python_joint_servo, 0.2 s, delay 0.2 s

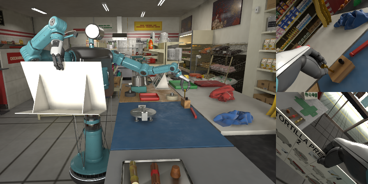R joints 109 67 -69 90 -106 115 -118, 459 -457 408, -18 21 -96, 65 -71 -28, 0, tips 14 41 123, 22 53 125, 6 52 125. L joints 59 40 -20 53 22 -70 32, 623 551 145, 0 0 -100, -76 -65 0, 11, tips 15 -33 124, 24 -59 125, 6 -59 125. Torso joints 329. Base. Camera 1428 -912 504, -66 71 -23, 73 68 -1
right.servo_j([1.908, 1.174, -1.201, 1.575, -1.850, 2.006, -2.051])
right.gripper.move(0.000)
right.move_thumb(0.014, 0.041, 0.123)
right.move_index(0.022, 0.053, 0.125)
right.move_middle(0.006, 0.052, 0.125)
left.servo_j([1.026, 0.697, -0.357, 0.924, 0.382, -1.216, 0.557])
left.gripper.move(0.011)
left.move_thumb(0.015, -0.033, 0.124)
left.move_index(0.024, -0.059, 0.125)
left.move_middle(0.006, -0.059, 0.125)
torso.move(0.329)
base.move(0.000, 0.000, 0.000)

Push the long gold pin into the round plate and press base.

right.servo_j([1.910, 1.173, -1.200, 1.573, -1.850, 2.009, -2.052])
right.move_thumb(0.016, 0.076, 0.104)
right.move_index(0.019, 0.034, 0.115)
right.move_middle(0.005, 0.035, 0.114)
left.servo_j([1.073, 0.728, -0.395, 0.957, 0.421, -1.276, 0.560])
left.gripper.move(0.000)
left.move_thumb(0.016, -0.049, 0.119)
left.move_index(0.022, -0.051, 0.122)
left.move_middle(0.006, -0.053, 0.122)
